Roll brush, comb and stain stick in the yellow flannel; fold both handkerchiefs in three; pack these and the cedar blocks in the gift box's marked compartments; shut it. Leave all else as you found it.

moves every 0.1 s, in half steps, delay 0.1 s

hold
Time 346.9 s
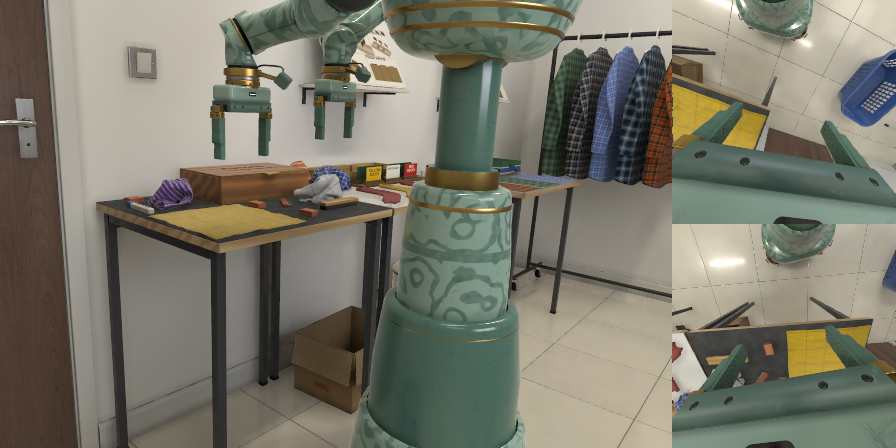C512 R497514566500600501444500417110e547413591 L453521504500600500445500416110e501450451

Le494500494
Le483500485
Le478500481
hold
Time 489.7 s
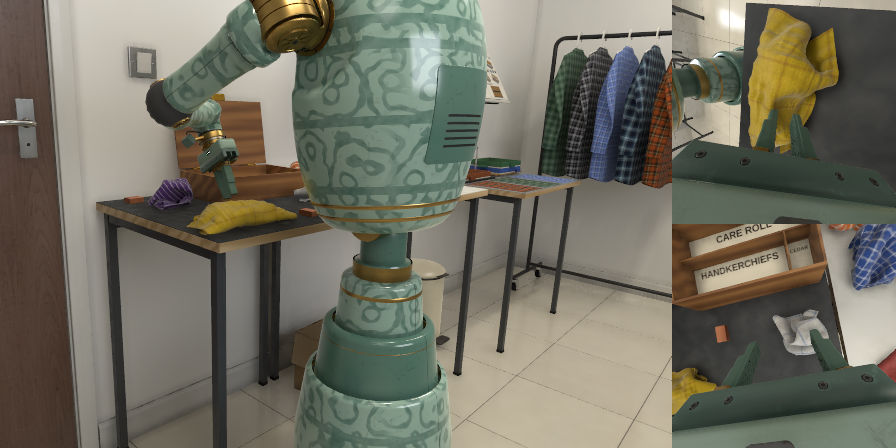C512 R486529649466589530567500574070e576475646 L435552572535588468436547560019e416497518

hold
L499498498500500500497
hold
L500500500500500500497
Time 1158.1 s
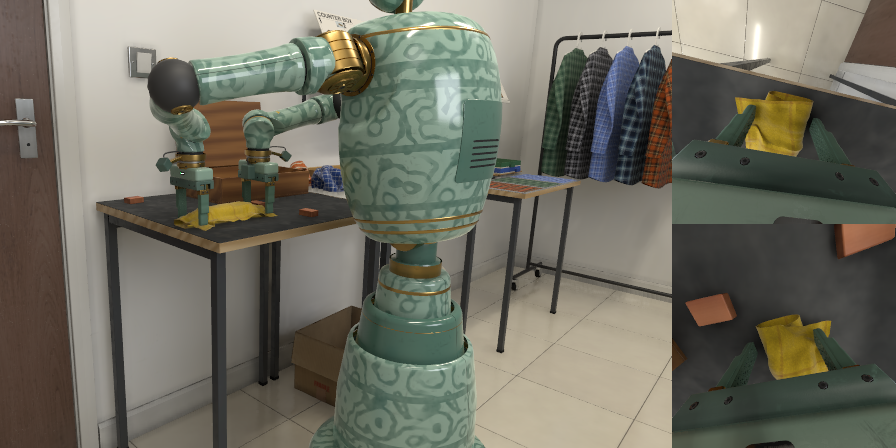C512 R448566599500600501574501433079e505493640 L415566557500600500425500567076e427490489

R502500499
L502500499
hold
R500500500
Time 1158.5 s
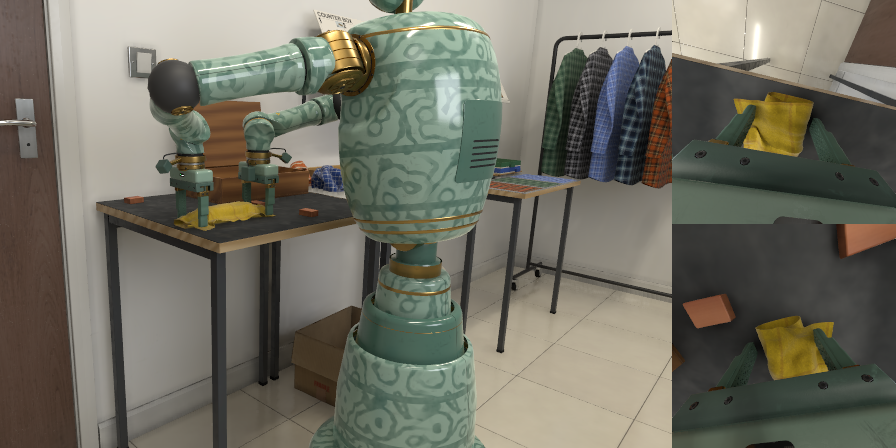C512 R448567599500600501574501433079e505494640 L415567558500600500425500567076e427490489

R500502500 L500500500
R502504499 L500504500
hold
R500500500
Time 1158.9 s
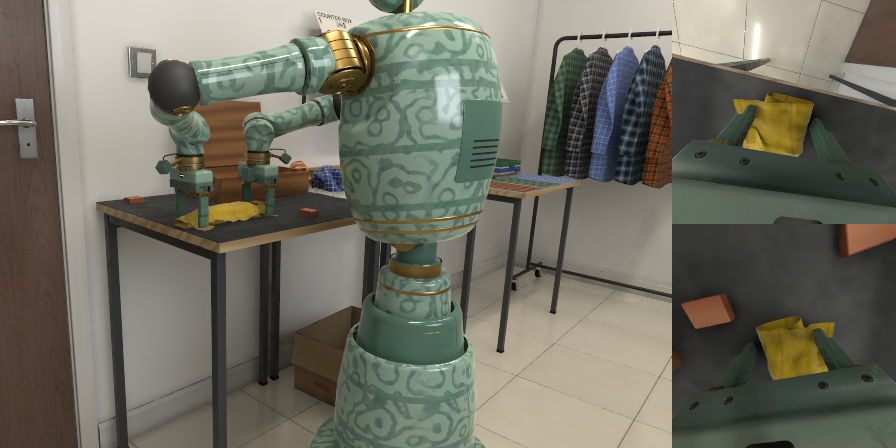C512 R448568599500600501574501433079e505494640 L415567557500600500425500567076e427490490

L503500501
hold
hold
hold
R502500499498500501497 L500498500500500500497
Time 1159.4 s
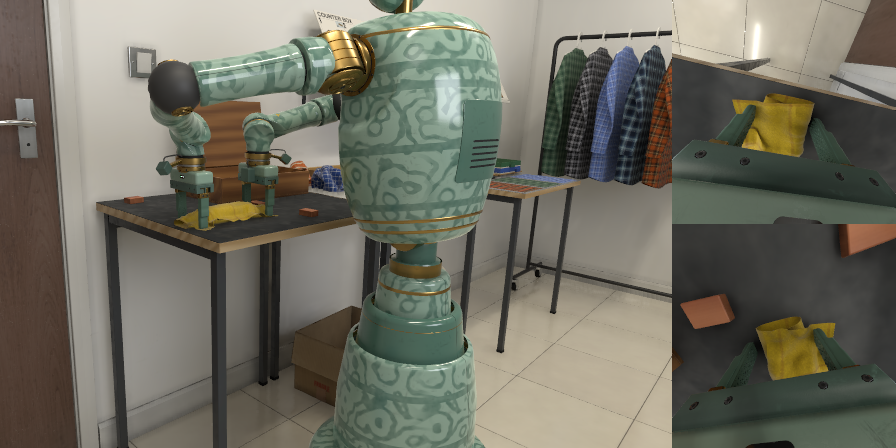C512 R448568599500600501574501433079e505494639 L415568558500600500425500567076e427490490

R502500499498500501496
R501498502500500500497 L500498500500500500497
hold
R500500500500500500497 L502500499500500500497
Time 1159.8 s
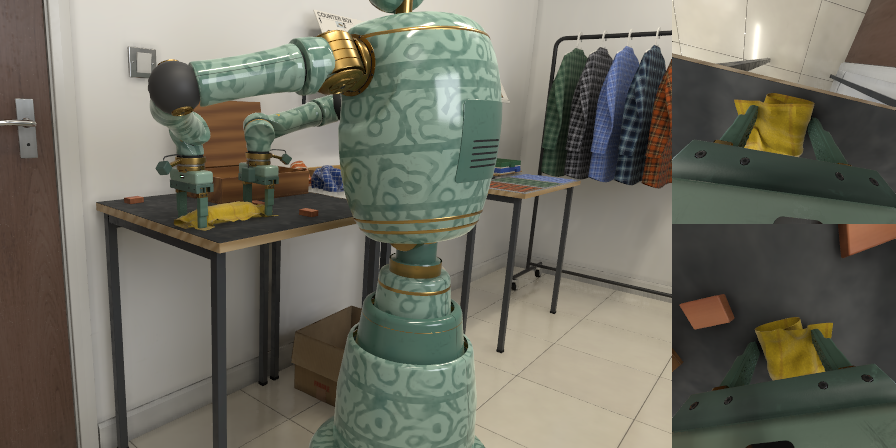C512 R448568599499600500574501433073e505494640 L415567558500600500425500567070e427490490

hold
R502498499500500500497 L500500500500500500497
L500498500
R500500500500500500497 L502498499500500500497
